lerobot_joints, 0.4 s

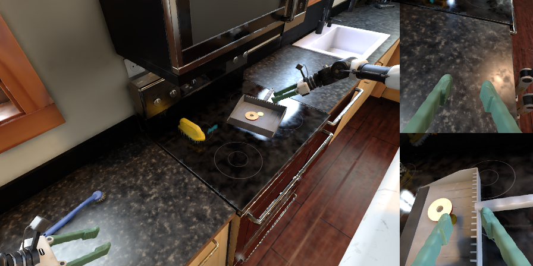R joints 68 77 -60 63 -31 32 -112, 630 -685 93, 72 37 -59, 37 -92 -13, 46. L joints 101 58 -82 86 -62 35 -143, 578 295 154, 3 -74 -67, -100 -3 0, 46. Torso joints 514. Camera 197 243 759, 54 -49 -68, -70 -71 -5
{"right_j1.pos": 68.1, "right_j2.pos": 77.0, "right_j3.pos": -60.3, "right_j4.pos": 63.3, "right_j5.pos": -30.7, "right_j6.pos": 32.3, "right_j7.pos": -112.3, "right_grip.pos": 37, "left_j1.pos": 101.1, "left_j2.pos": 58.3, "left_j3.pos": -82.2, "left_j4.pos": 86.2, "left_j5.pos": -61.9, "left_j6.pos": 35.4, "left_j7.pos": -143.2, "left_grip.pos": 37, "t1.pos": 513.6}

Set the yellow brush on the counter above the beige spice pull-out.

{"right_j1.pos": 67.4, "right_j2.pos": 79.8, "right_j3.pos": -62.0, "right_j4.pos": 85.8, "right_j5.pos": -22.9, "right_j6.pos": 11.1, "right_j7.pos": -98.9, "right_grip.pos": 37, "left_j1.pos": 101.1, "left_j2.pos": 58.3, "left_j3.pos": -82.1, "left_j4.pos": 86.3, "left_j5.pos": -61.9, "left_j6.pos": 35.3, "left_j7.pos": -143.1, "left_grip.pos": 37, "t1.pos": 513.2}
